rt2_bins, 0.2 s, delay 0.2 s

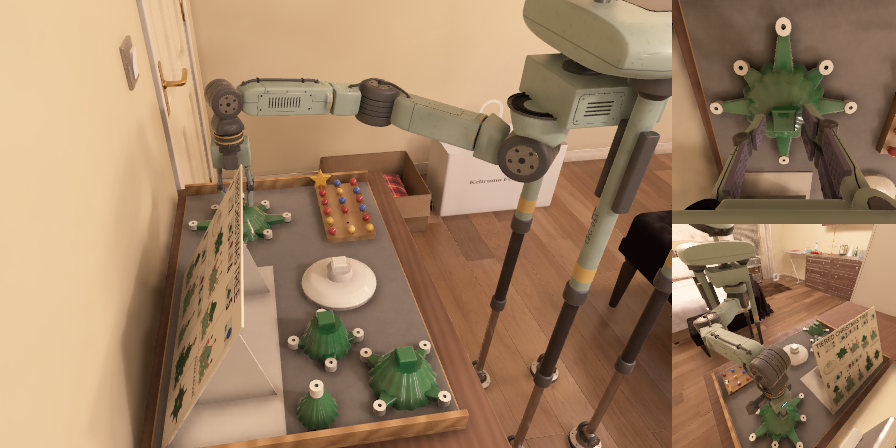R 864 -141 93, -1 0 -100, -100 1 1, 46. Base. Camera 798 901 756, -13 -80 -59, -99 16 0

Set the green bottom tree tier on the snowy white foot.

0 128 128 128 128 128 128 158 128 128 128
